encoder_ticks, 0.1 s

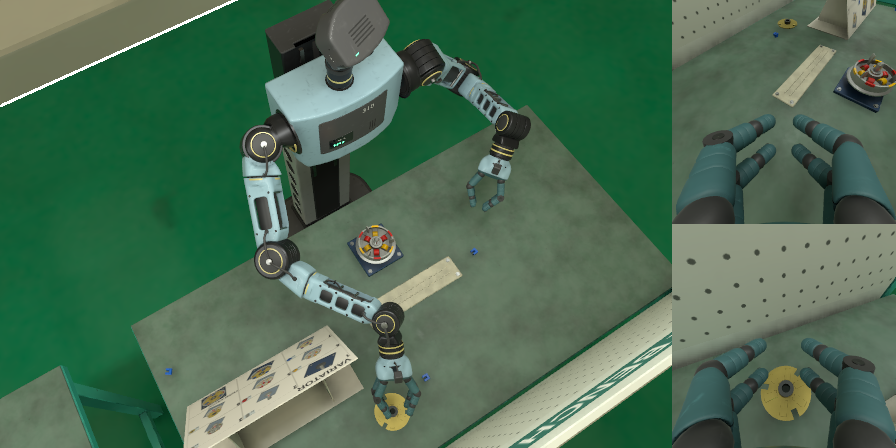R joints 59 25 -59 68 5 -65 159, 738 -261 116, 78 -35 -52, -41 -91 1, 35, tips 19 -26 131, 19 26 131, -19 26 131, -19 -26 131. L joints -14 41 19 132 79 -77 56, 416 223 138, 44 -63 -64, -82 -57 0, 17, tips 18 17 131, 19 -17 131, -19 -17 131, -19 16 131. Torso joints 684. Base. Camera 760 -418 1463, -34 19 -92, 52 85 -2
2715,2337,1378,2818,2101,1311,3858,35,19,-26,131,19,26,131,-19,26,131,-19,-26,131,1891,2510,2263,3555,2950,1167,2686,17,18,17,131,19,-17,131,-19,-17,131,-19,16,131,684,0,0,2048

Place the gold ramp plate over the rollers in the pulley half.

2651,2298,1424,2761,2024,1368,3867,35,19,-26,131,19,25,131,-19,26,131,-19,-26,131,1892,2510,2264,3556,2951,1167,2686,17,18,17,131,19,-17,131,-19,-16,131,-19,16,131,684,0,0,2048
